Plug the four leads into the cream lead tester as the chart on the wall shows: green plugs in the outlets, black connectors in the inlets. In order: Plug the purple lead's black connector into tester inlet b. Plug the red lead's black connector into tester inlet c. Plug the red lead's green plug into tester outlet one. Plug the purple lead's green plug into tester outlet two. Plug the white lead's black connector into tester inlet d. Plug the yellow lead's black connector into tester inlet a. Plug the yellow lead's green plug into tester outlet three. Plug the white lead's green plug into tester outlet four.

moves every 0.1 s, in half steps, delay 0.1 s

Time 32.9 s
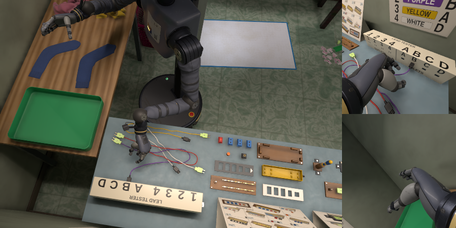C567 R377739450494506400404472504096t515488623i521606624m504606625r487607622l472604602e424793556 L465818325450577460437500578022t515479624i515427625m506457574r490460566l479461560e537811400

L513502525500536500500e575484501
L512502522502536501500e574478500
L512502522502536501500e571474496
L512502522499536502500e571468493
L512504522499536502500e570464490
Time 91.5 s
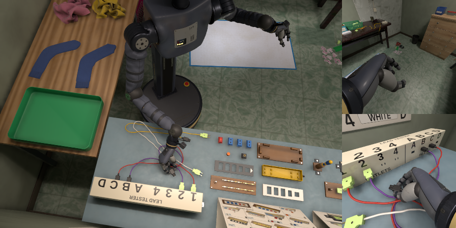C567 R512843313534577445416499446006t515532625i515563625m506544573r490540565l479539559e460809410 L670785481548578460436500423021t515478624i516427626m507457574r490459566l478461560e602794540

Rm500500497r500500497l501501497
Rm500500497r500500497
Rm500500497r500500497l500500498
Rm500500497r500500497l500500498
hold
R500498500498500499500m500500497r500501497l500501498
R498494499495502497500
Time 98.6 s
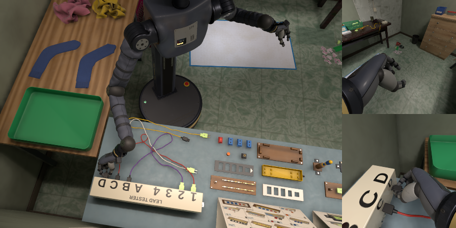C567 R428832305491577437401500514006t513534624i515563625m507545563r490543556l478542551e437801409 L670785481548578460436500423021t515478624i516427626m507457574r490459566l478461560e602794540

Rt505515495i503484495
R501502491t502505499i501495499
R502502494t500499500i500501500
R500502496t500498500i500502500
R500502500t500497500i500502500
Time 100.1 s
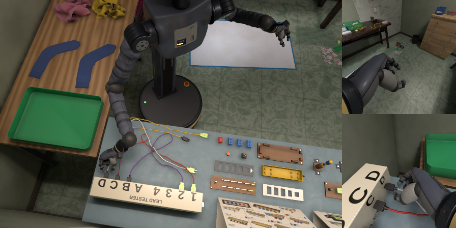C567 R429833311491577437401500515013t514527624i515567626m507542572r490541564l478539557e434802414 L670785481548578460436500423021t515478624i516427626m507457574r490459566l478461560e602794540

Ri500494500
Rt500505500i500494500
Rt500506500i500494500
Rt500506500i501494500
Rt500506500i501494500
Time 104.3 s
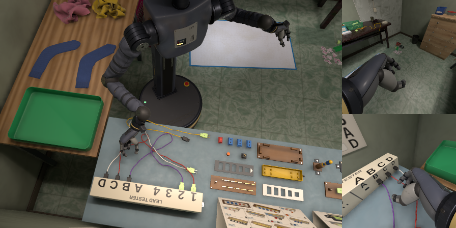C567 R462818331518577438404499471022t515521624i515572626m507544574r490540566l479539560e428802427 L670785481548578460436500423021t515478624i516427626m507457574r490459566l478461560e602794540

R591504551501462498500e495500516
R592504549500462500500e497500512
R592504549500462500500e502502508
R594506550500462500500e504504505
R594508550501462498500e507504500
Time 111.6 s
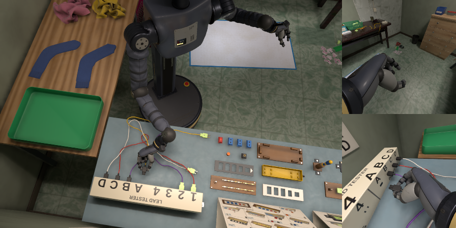C567 R476830312491570429401501514008t516531624i515563625m507545563r490542556l478542551e467811413 L670785481548578460436500423021t515478624i516427626m507457574r490459566l478461560e601793540

R490512460515502498500
R494506468508500498500
R495500478
R499500490
hold
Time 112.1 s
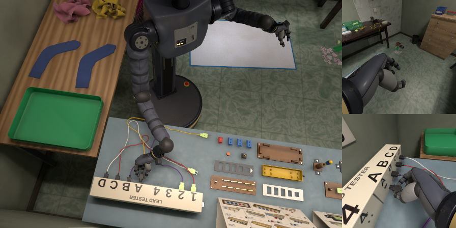C567 R473832304490576436401501517008t516531624i515563625m507545563r490542556l478542551e471806403 L670785481548578460436500423021t515478624i516427626m507457574r490459566l478461560e601793540

R500500500
hold
R500500500
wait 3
R499500494501496498500
R498500489501492498500
R496498488
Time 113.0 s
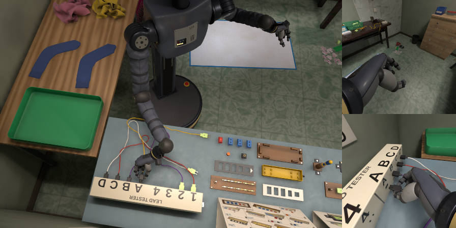C567 R473833303492577436401502515008t516531624i515563625m507545563r490542556l478542551e471806403 L670785481548578460436500423021t515478624i516427626m507457574r490459566l478461560e601793540

R498500489
R499500487
R499500490
R500498493
hold
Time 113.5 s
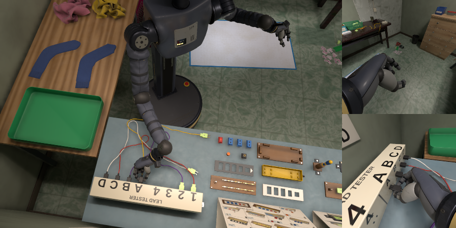C567 R473833300493577436401502513008t515531624i515563625m507545563r490542556l478542551e471805401 L670785481548578460436500423021t515478624i516427626m507457574r490459566l478461560e601793540

Rt501509497i501491497
Rt502511497i502489497
Rt501508498i501492498r500501499
Rt501509498i501491498
Rt502510497i502488496
Rt502508498i502490497
Rt502511497i502487496
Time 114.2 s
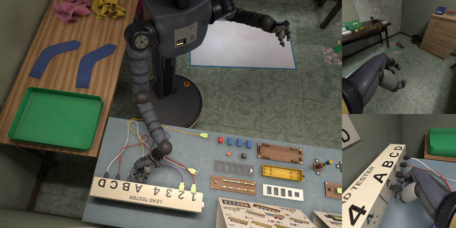C567 R473832300493577436401502513007t515532624i515563625m507545563r490543556l478542551e471805401 L670785481548578460436500423021t515478624i516427626m507457574r490459566l478461560e601793540

R500500496t502514496i502486496
R498500492t502516495i503484495
R498500489t502518494i503482493
R499502487t503518494i503481493
R500502486
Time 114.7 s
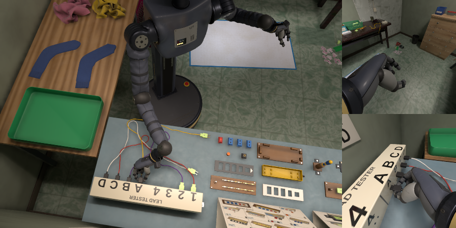C567 R473832299493577436401502513006t514532624i516563625m507545563r490543556l478542551e471805400 L670785481548578460436500423021t515478624i516427626m507457574r490459566l478461560e601793540

R500502486
hold
hold
hold
R500500493t504513496i502486495
R500500496t502505499i501495499
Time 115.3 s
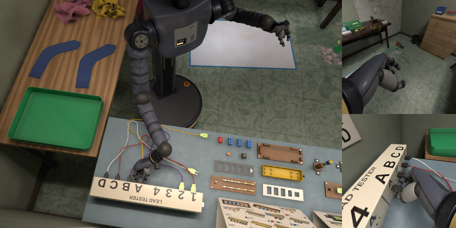C567 R472832298493577437401502514006t513533624i515563625m507545563r490543556l478542551e471804399 L670785481548578460436500423021t515478624i516427626m507457574r490459566l478461560e601793540

Rt500499500i500501500
R501502498t500498500i500502500
R502502511t500497500i500502500e492504505
R503504525501500503500
R503504533501502503500t500498500
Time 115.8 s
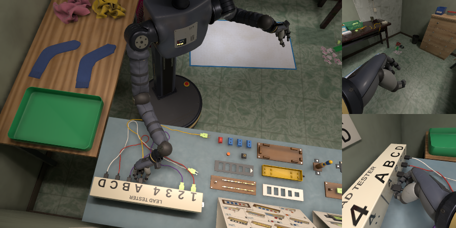C567 R473833300493577436401502513011t513530624i515566625m507545563r490543556l478542551e471805400 L670785481548578460436500423021t515478624i516427626m507457574r490459566l478461560e601793540

R503504528t500498500m500500501r500499501l500500501
R501502517t501498500m500499505r500498504l500498504
Ri500501500m500498507l500499503
R500500500t501498501m500500505r500499506l501498505
Rm500500502r500499505l501500503
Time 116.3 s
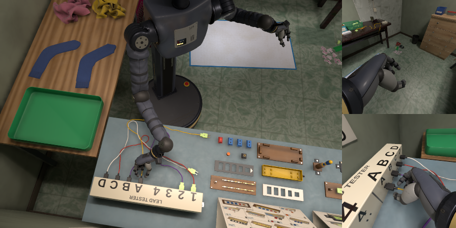C567 R473833305491577436401501514013t514527624i515567625m507543568r490541559l478540554e470807404 L670785481548578460436500423021t515478624i516427626m507457574r490459566l478461560e601793540

Rt501503500i500496500m499500506r500499506l501499505
Rt501506500i500495500
Ri500495500
Rt500504500i500494500m500500501
Rt500504500i501495500
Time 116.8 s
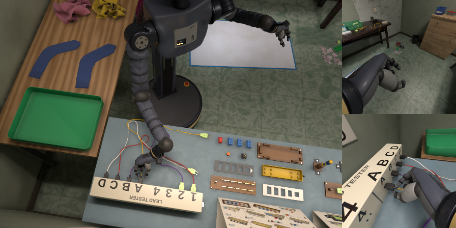C567 R473833305491577436401500514006t515532624i515563626m506543574r490540566l479539559e470807404 L670785481548578460436500423021t515478624i516427626m507457574r490459566l478461560e601793540

Rt500504500i501494500
Rt500504500i501494500
Rt500505500i500494500
Rt500505500i500499500
Rt500504499i501494498
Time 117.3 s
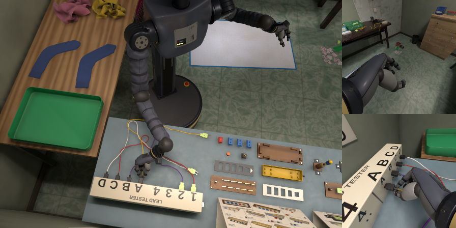C567 R473833305491577436401501514000t515536625i516556626m506543574r490540566l479539559e470807404 L670785481548578460436500423021t515478624i516427626m507457574r490459566l478461560e601793540

Rt501514495i503483494m500500497r500501498l500500498
Rt502522491i504475490r500500497
Rt503524490i505474489m500500497r500500497l501500497
R500500496m500500497r500500497
R501500491m500500497r500500497l501501498
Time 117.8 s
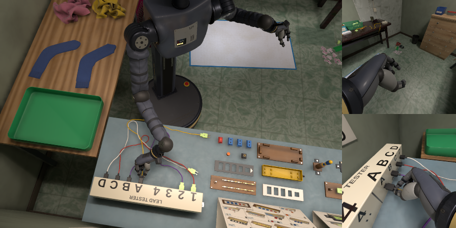C567 R473833305491577436401500514000t515537625i516554626m506543571r490540563l479539557e470807404 L670785481548578460436500423021t515478624i516427626m507457574r490459566l478461560e601793540

R502498485m500500497r500500497l501501498
R501496479m500500497r500500497l500500498
R502496475t504524490m500500497l500500498
R503496473i505474488m500500497r500501497l500500498
R505494470497498501500 L499500497
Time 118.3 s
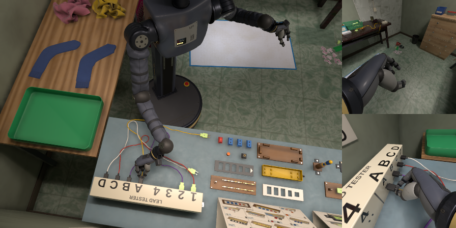C567 R473833303491577437401500515000t511539624i516555626m506543566r490540559l479540554e471806402 L670785481548578460436500423021t515478624i516427626m507457574r490459566l478461560e601793540

R505496470m500501498r500501498l500501498
R506498475
hold
Rm500501499r500501499l500501499
hold
Ri505473488
R504498483t505512495i503482493m500499502r500500502l500499501
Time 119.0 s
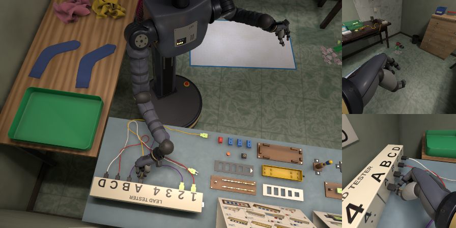C567 R473832302490577438401500515000t511540624i516556627m506545563r490542556l478542551e472805400 L670785482548578460436500423021t515478624i516427626m507457574r490459566l478461560e601793540

R502498489t504495500i500501498m500500504r500499503l501498505
R500500493t504483501i500514499m500499506r500498508l500499505
R499498494t503481501i499516498m500499508r500499505l501499507 L500500496
R498498496i500517499
R496496500t500494500i500514499m500499504r500500502l501499503
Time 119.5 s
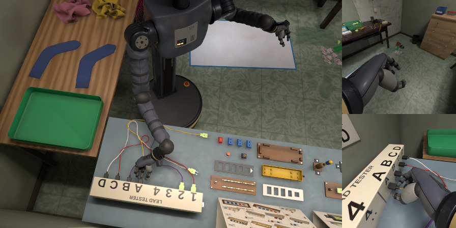C567 R474832302491577436401500514017t515524624i515569625m506544571r490540563l479540558e471806401 L671785481548578460436500423021t515478624i516427626m507457574r490459566l478461560e601793540

R498484506i500503500m500500502
R503466514i500498501r500500502
R513444527500494500500i500496501
R525432542500488500500e484510518
R539448554500478500500e476514530 L500500500
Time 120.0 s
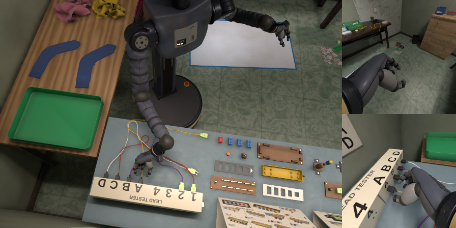C567 R476823306493577436401500511023t515521624i515574625m506544574r490540565l479539559e470806403 L670785481548578460436500423021t515478624i516427626m507457574r490459566l478461560e601793540

R550472556502468501500
R555492554502464501500
R557500553500464500500
R558504551500464500500
R558502551500464500500e475510536
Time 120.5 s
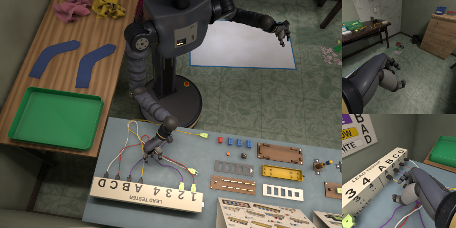C567 R490818320512577437402500482022t515521624i515573625m506544574r490540565l479539559e465811414 L670785481548578460436500423021t515478624i516427626m507457574r490459566l478461560e601793540

R558502551500464500500e472508532
R558504551500464500500e475506532
R558504551500464500500e479504529
R559502549499464497500e478502527
R557502548501464498500e479500522
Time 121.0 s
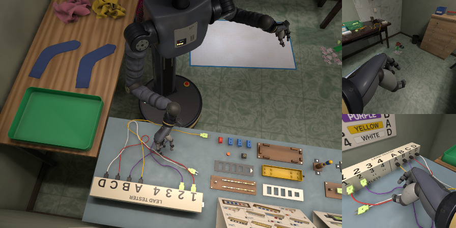C567 R507818334531577444413500450022t515521624i515573625m506544574r490540565l479539559e458813423 L670785481548578460436500423021t515478624i516427626m507457574r490459566l478461560e601794540

R557502548500464500500e479500518
R557502548500464500500e480500513
R559504549500464500500e482500510
R559504549500464500500e483498508
R559508549500466500500e484498506
